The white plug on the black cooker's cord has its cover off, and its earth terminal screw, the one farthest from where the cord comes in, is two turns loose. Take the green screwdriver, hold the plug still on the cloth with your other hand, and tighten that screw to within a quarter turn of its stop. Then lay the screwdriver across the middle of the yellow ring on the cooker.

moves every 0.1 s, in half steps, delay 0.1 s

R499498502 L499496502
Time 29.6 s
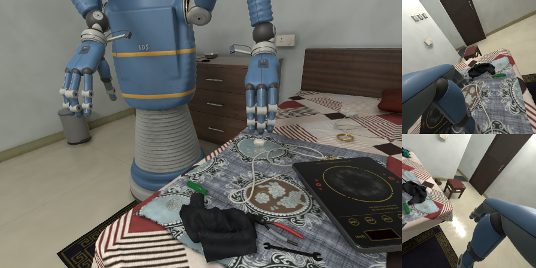C524 R401556460500600500480500402154t526483696i537667699m507668700r478668694e351402532 L544576449500600500520500598154t526517696i537333698m507332700r478331694e534407506

Li499500500m500503500
Li496500500m500531498r500517502
Li493500499m501569477r500566490
R498496503 Li492500499m503586440r502593454
Li494500499m503562433r504580417
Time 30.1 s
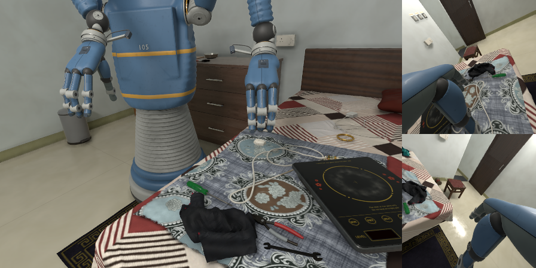C524 R402556460500600500480500402154t526483696i537667699m507668700r478668694e351402532 L545576449500600500520500598141t526517696i533334698m507368695r478357695e534407507

Lm503527452r504537426
hold
Lm500502490
Lm500500493r500500497
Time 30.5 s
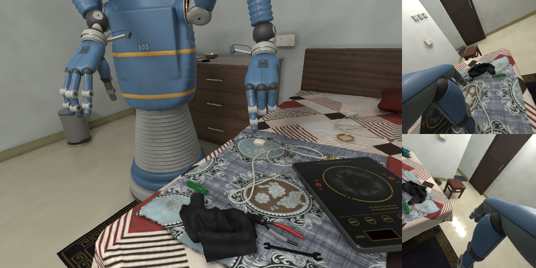C524 R402556460500600500480500402154t526483696i537667699m507668700r478668694e351402532 L545576449500600500520500598110t527518696i527334697m511430627r482436609e534407506

Ri499500500m500498500 Lr500500499
Ri497500500m500477499r500487502
Ri493500499m501436480r500441493 Lm500500499
Ri491500499m502414444r502402452
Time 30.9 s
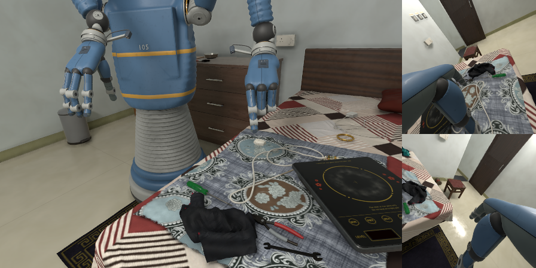C524 R402556460500600500480500402154t526483696i536667698m507662700r478666694e351402532 L545576449500600500520500598110t526518696i527334697m511430620r482436607e534407506

Rm503432426r503417421
Rm502468444r503459429
Rr502492463
Rm501498492r501500486
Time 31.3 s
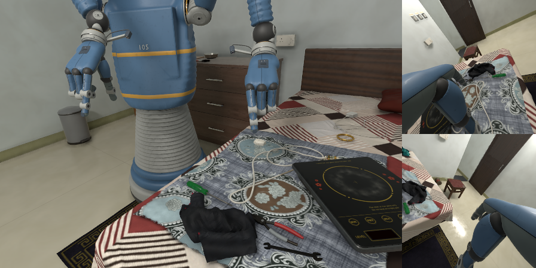C524 R402556460500600500480500402111t526482696i527667697m510572627r481564622e351402532 L545576449500600500520500598110t526518696i527334697m511430620r482436607e534407506

Rr500501493
hold
hold
R500502504499496502500t500504501i499488502 L504498505499502497500t500496501i499512502
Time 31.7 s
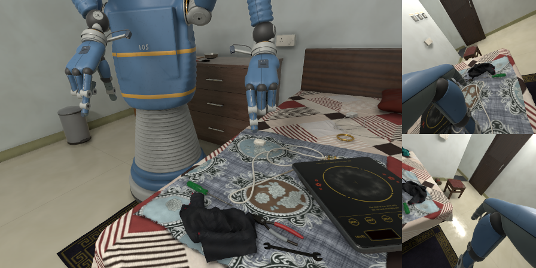C524 R402556460500600500480500402110t526482696i527667697m511570619r481565607e351402532 L545576449500600500520500598110t526518696i527334697m511430620r482436607e534407506

R500506504500490504500t500511502i499481502 L513502505499504497500t500489502i499520503
R502512508501480510500i500483501 L524506507500508493500i500518502
R502516508501474514500t500514500i500488500 L534510508498510492500t500486500i500513500
R506522510501466519500t500511500i500487500 L543512509498512487500t500489500i500510500
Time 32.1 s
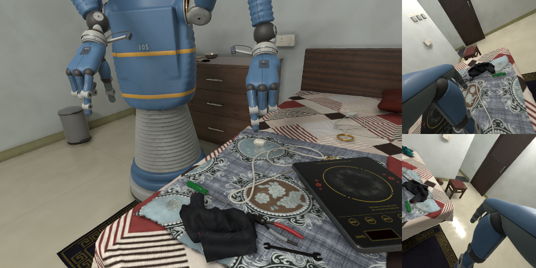C524 R402557460498600500485500401092t527492698i526649700m511570619r481565607e352402532 L546576449501600500522500598091t527508698i526352700m511430620r482436607e535407506

R505526512501462522500t500510499i500487500 L550516510498514487500t500490500i500511500
R505530515500458523500t500512500i500487500 L554518510497516485500t500488500i500512500
R504530516499456522500t500512500i500487500 L559518511497516485500t500489500i500511500
R506530517498456524500t500512500i500488500 L560518512496516484500t500490500i500511500
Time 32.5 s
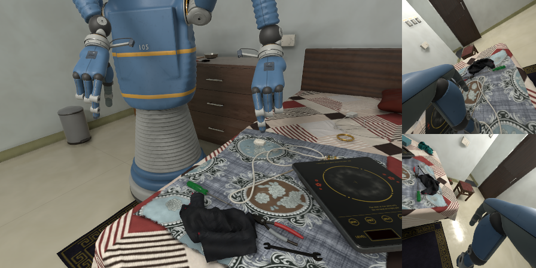C524 R402561461486599500505500400070t527506698i526633699m511570619r481565607e357403531 L554579450508600499529499596071t527495698i527366700m511430620r482436607e536410504

R505530519496456523500t500511500i500488500 L559518511496516484500t500490500i500512500
R505532519494456522500t500511500i500495500 L558518512496516484500t500490500i500505500
R504532521494456522500t500511500i500495500e516530477 L558520512496518484500t500490500i500505500
R504534521492456521500t500510500i500496500 L559520511496518484500t500490500i500504500
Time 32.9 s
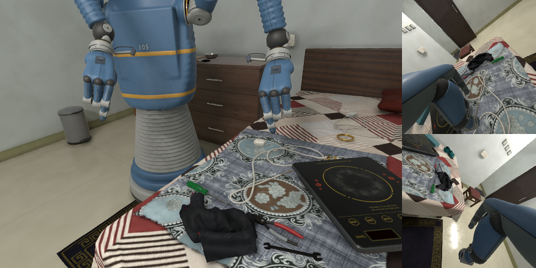C524 R402566463474596493530501404049t527520698i527620700m511569619r481565607e362406529 L564583452516599495538498593051t527481698i527379700m511430620r482436607e538415502

R503532518490456522500t500510500 L559520513496518484500t500490500
R502532520490456522500t500504499i500494499m500501499r500500498 L559520513495516485500t500496499i500507499m500500499r500500499
R501534522488456521500t500502500i500499500m500501501r500500499 L559518513495516485500t500498500i500501500m500500501r500499500
R501532522488456521500t500505500i500496500m500501500 L559520513495516485500t500496499i500504499m500500499r500500499
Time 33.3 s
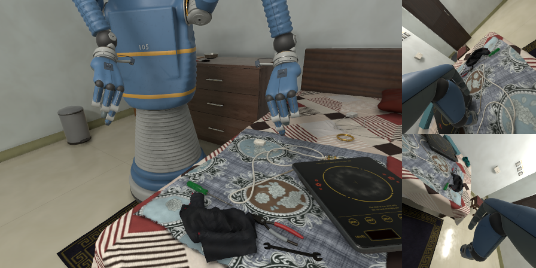C524 R403572465465592481552502415035t527532698i527616699m511570619r481565607e363410525 L574586453524597491547497588038t527470698i527383700m511430619r482436606e541420500

R501534522487456518500t500512499i501491499m500500496r500500496 L560518512493516484500t499498500i499498500m500500501r500500501
R501534522486456517500t500501500i500501500m500500501r500500501e496546470 L559520511493516484500
R500534521484456516500e492550470 L559520513493516484500
R499536522484456516500i499506501e495552469 L559520513493516484500
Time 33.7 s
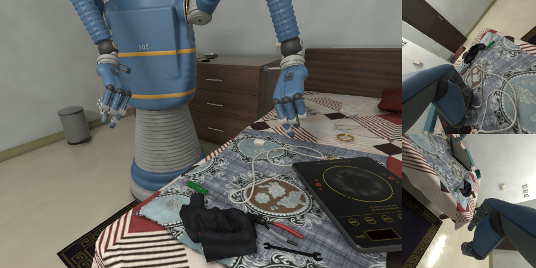C524 R403577467462586465571503430025t527539697i528610699m511570617r481565604e364416522 L584590454530594485554496584036t526468698i527383699m511430619r482435607e545425498

R497536521482456515500 L561520514492518486500
R497534521480456514500 L561518514492516486500
R496536523480456514500 L561520514492516486500
R497534521480456511500 L559520513492516486500
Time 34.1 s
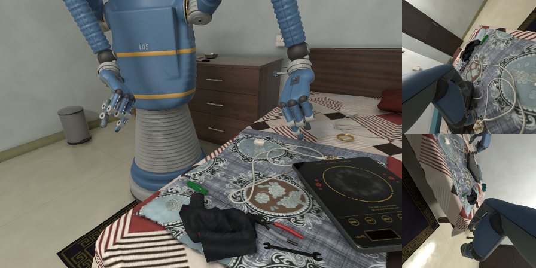C524 R403583470466578447586504450034t527534698i527616700m511570620r481565607e362424517 L595594455535591478562495578036t526468698i527382700m511430620r482435607e551432498

R495536520480456511500 L560522512492516486500
R494536522479456509500e488566472 L557526510491516488500
R492536521479456509500e483568474 L553532508493514489500
R491536520477456508500 L546538501
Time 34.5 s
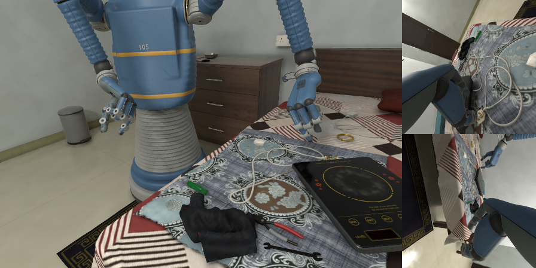C524 R403588472477569431596505472034t527534698i527616700m511570620r481565607e361433513 L605598457539587471569494572036t526468698i527382700m511430620r482435607e557439498

R492536518476456505500 L538544494497504494500
R491536516477458503500 L527544490498502496500
R491536516477458503500 L519540490
R492532514478462501500 L512530491
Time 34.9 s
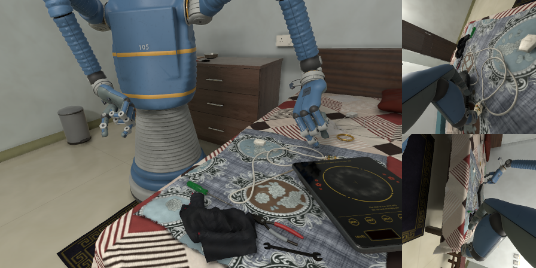C524 R403593474494558419600505496034t527534698i527616700m511570620r481565607e358445509 L611605456541585467572493570036t526468698i527382700m511430620r482435607e562448499

R492528514481466501500 L508520493
R493520512486474501500 L504510498
R495514509490482501500
R498508508495490501500
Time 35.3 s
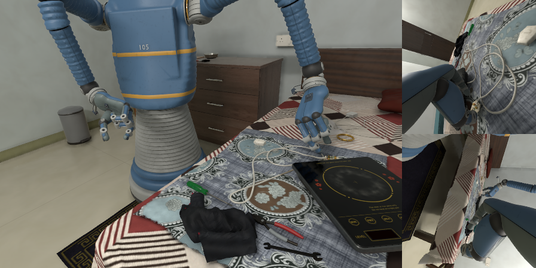C524 R403598475511549413599506516034t527534698i527616700m511570620r481565607e355455506 L613610454541585467572493569036t526468698i527382700m511430620r482435607e564452498

hold
R499500502
hold
hold
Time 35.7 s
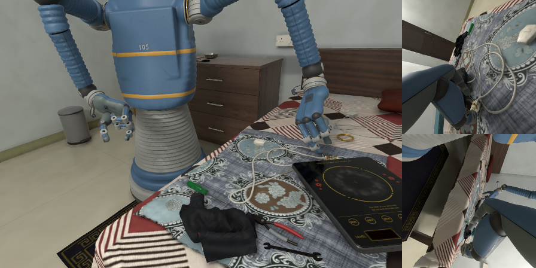C524 R403599476515546413598507520034t527534698i527616700m511570620r481565607e355457506 L614610454541585466572493569036t526468698i527382700m511430620r482435607e564453499

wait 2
R499494502 L498492503
L497492505
hold
L498494503
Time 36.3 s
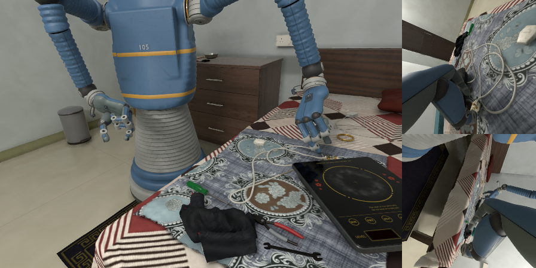C524 R403599476514547413598507520034t527534698i527616700m511570620r481565607e355456506 L613610454541585466572493569036t526468698i527382700m511430620r482435607e564452499

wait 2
L501500498
L503506495
L507516492
L509526489
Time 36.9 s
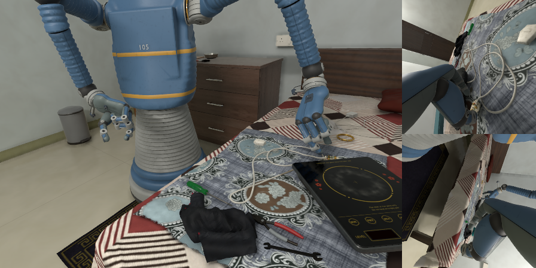C524 R403599476515547413598507520034t527534698i527616700m511570620r481565607e355456506 L614610454541585466572493569036t526468698i527382700m511430620r482435607e564453498

L513532485500500500500
L517536482
L518536485
L516532488
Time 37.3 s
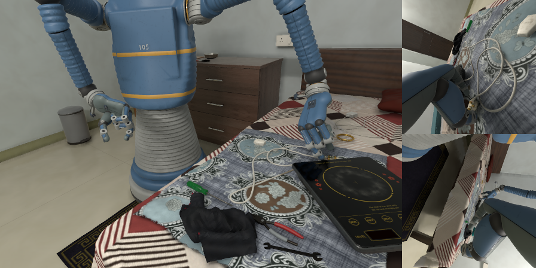C524 R403599476515547413598507520034t527534698i527616700m511570620r481565607e355456506 L616616451541585467572493569036t526468698i527382700m511430620r482435607e566459498

L514524492
L510516494
hold
hold
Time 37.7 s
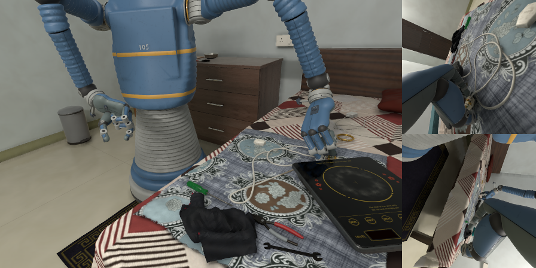C524 R403599476514547413598507520034t527534698i527616700m511570620r481565607e355456506 L619621450541585467572493569036t526468698i527382700m511430620r482435607e567464499

hold
Lt500495500i500503500
L499496502t500494500i500504500
Lt500494500i500504500
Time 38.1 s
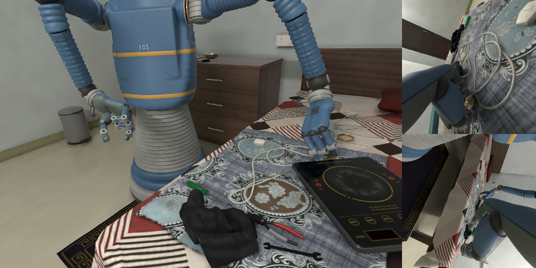C524 R403599476514547413598507520034t527534698i527616700m511570620r481565607e355456506 L619621449541585467572493569033t526466698i527383700m511430620r482435607e568465499

Lt500495500i500504500
Lt500496500i500504500
Lt500496500i500504500
Lt500497500i500505500
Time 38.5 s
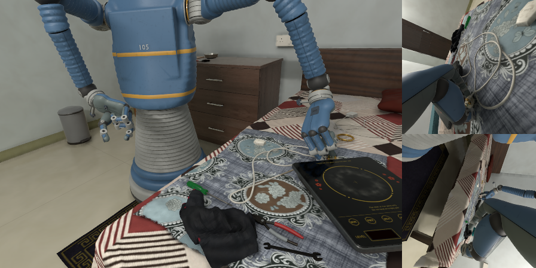C524 R403599476514547413598507520034t527534698i527616700m511570620r481565607e355456506 L619622449541585467572493569025t526460698i527388700m511430620r482435607e568465499

Lt500497500
Lt500497500i500505500
Lt500497500i500505500
Lt500497500i500501500
Lt500499499i500502499m500500499r500500499
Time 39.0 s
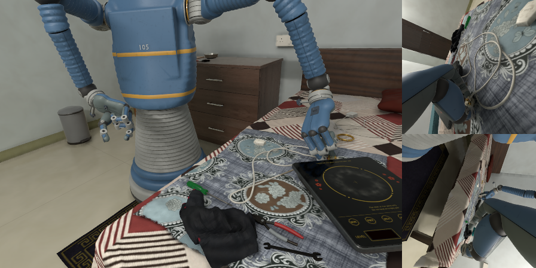C524 R403599476514547413598507520034t527534698i527616700m511570620r481565607e355456506 L619621449541585467572493569019t526456698i528392700m511430620r482435607e568465499

Lt501496499i501505499m500500496r500500496
Lt501493498i501509498m500501495r500500495
Lm500501495r500500495
Lt501492499m500500495r500500495
Lm500500495r500500495
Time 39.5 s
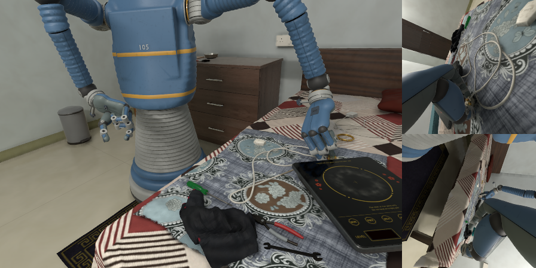C524 R403599476514547413598507520034t527534698i527616700m511570620r481565607e355456506 L619622449541585467572493569018t526456697i528394700m511431615r482435602e568465499

Lm500500495r500499495
Lm500500495r500499496
Lm500500495r500499496
Lm500500495r500499496
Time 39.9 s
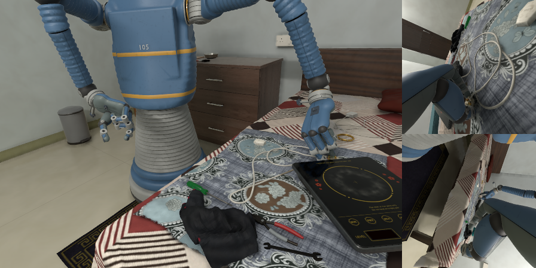C524 R403599476514547413598507520034t527534698i527616700m511570620r481565607e355456506 L619621449541585467572493569018t526456698i528394700m511431609r482434596e568465499

L499488502
L499478502m500499497r500498497
L497458501
L497438501m500498498r499498498e493460500
